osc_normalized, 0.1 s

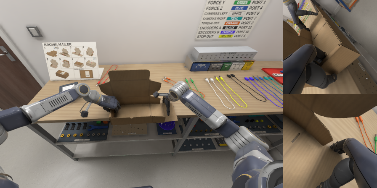R 560 -208 903, -15 -2 -99, 99 -5 -15, 96, tips 15 -12 123, 21 106 124, 4 106 125, -12 107 121, -28 104 102. L 552 128 910, 23 -2 -97, 7 100 0, 13, tips 15 -31 125, 21 -59 125, 4 -58 125, -13 -57 121, -28 -54 110. Base. Head -5 44. Camera 116 -7 1469, 71 -6 -70, -9 -100 0

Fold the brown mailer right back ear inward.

[0.018, -0.001, 0.051, 0.000, 0.000, 0.000, -1.00, 0.000, 0.000, 0.000, 0.000, 0.000, 0.000, 0.000, 0.000, 0.000, 0.000, 0.000, 0.000, 0.000, 0.000, 0.000, -0.005, 0.001, 0.062, -0.001, -0.006, 0.005, 0.09, 0.000, 0.050, -0.003, 0.000, -0.049, 0.000, 0.000, -0.034, 0.000, 0.000, -0.061, 0.005, 0.003, -0.054, -0.002, 0.000, 0.000, 0.000, 0.000, 0.000]
